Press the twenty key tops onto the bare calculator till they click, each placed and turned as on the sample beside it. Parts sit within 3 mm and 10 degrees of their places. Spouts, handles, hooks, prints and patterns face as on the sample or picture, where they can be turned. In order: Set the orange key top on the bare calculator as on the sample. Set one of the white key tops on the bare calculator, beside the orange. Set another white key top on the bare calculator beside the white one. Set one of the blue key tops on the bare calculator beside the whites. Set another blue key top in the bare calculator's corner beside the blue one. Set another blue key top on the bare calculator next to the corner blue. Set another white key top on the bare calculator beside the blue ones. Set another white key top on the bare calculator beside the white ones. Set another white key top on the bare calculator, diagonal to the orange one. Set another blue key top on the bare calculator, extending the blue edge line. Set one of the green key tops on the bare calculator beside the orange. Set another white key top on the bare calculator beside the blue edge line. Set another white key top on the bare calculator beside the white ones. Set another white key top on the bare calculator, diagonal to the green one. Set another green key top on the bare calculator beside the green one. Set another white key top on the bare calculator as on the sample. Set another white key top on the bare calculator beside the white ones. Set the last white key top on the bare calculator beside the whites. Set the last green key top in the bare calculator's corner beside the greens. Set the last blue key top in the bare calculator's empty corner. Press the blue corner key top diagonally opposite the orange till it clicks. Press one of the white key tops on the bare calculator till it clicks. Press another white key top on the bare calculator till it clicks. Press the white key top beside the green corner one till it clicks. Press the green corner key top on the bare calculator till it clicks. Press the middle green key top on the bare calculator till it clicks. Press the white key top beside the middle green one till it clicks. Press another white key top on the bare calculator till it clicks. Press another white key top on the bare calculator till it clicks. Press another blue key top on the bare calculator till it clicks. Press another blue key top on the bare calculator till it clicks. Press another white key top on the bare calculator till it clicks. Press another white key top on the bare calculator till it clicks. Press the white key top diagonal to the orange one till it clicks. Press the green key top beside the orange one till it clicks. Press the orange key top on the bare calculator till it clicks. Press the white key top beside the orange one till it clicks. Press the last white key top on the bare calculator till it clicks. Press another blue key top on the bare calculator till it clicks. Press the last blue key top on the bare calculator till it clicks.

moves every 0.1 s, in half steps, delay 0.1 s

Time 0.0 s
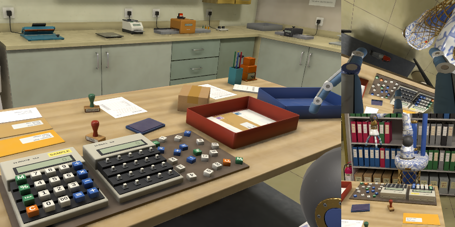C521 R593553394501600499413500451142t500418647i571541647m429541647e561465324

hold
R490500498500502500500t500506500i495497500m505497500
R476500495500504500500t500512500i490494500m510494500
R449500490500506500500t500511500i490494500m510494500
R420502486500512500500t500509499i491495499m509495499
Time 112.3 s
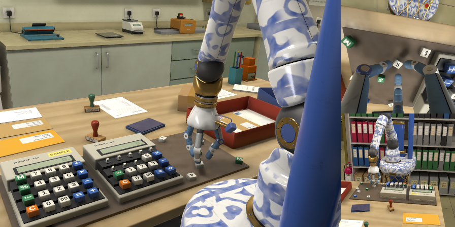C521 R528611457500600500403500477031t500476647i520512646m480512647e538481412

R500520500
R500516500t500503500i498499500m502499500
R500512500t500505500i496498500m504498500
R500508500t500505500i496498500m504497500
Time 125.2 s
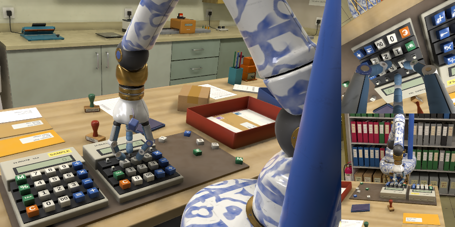C521 R483601439500600500407500537031t500476647i519511646m480511646e517481393

R589496575500536500500
R597498581500540500500
R597502581501542499500
R597508581501542499500
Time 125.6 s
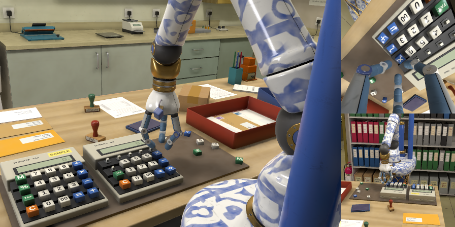C521 R503600455499600500421500562031t500476647i520512647m480511647e522480400

R597520578500540500500
R590530574500536500500
R571536559501530499500
R550536541501522499500
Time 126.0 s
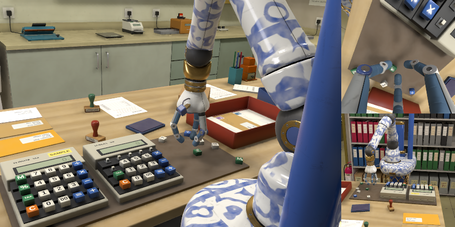C521 R523605472500600499442500582031t500476647i520512647m480511647e526485412

R525528520
R508518506
hold
hold
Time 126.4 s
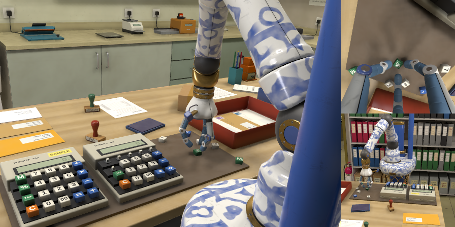C521 R528611475500600499448500585031t500476647i520512647m480511647e527490419

hold
R500500500500502500500
R500502500
R499510501500500500500
R499516501500498500500
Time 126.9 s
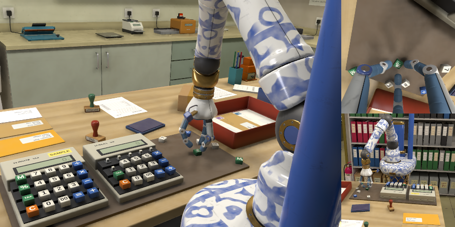C521 R528611475500600500449500586031t500476647i520512647m480511647e527490419

R500518503
R500518500t500503500i498499500m502499500
R500514500t500506500i496498500m504498500
R500508500m504498500
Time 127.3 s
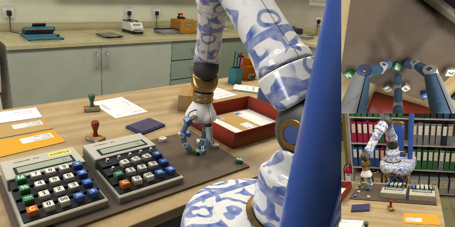C521 R528615476500600499448500585031t500476647i520512647m480511647e527492421

Rt500505500i496498500m504498500
Rt500502499i498499499m502499499
Rt500505498i494496497m506496497
Rt500508496i490494495m510494495
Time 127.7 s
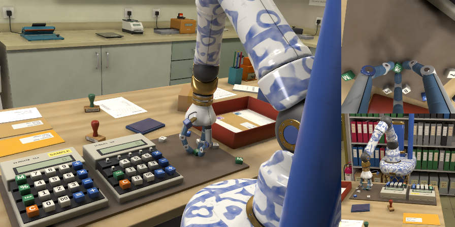C521 R528616476500600500448500585022t500482647i517510647m483510647e527493422

R499498499i490494495m511494495
R490482493500506500500i490495495e489490483
R478464483500516500500e482478464
R457446464500532500500e476468443
